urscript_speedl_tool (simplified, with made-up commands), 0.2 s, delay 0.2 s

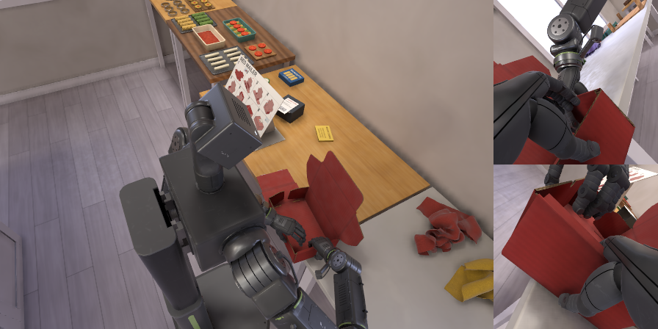R 259 1042 455, -5 99 16, -33 -16 93, 20, tips 13 22 105, 18 56 105, 3 52 105, -11 52 103, -23 53 91. L 175 985 468, 44 87 -22, -78 50 39, 52, tips 13 -6 105, 17 -71 106, 4 -71 105, -10 -72 103, -23 -73 92. Base. Camera 1884, 1 77 64, 100 -1 0

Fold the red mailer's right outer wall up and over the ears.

right: speedl(in_tool([0.001, -0.004, 0.004, 0.10, 0.00, 0.00]), a=5)
right: rq_move(255)
right: set_thumb([0.018, 0.106, -0.074])
right: set_index([-0.005, -0.062, -0.028])
right: set_middle([0.005, -0.036, -0.014])
right: set_ring([0.005, -0.015, -0.007])
right: set_little([-0.004, -0.010, 0.003])
left: speedl(in_tool([0.001, -0.001, 0.001, 0.00, 0.00, 0.00]), a=5)
left: rq_move(100)
left: set_thumb([-0.006, -0.006, 0.000])
left: set_index([0.000, 0.000, 0.000])
left: set_middle([0.000, 0.000, 0.000])
left: set_ring([0.000, 0.000, 0.000])
left: set_little([0.000, 0.000, 0.000])
set_base([0.000, 0.000, 0.00])
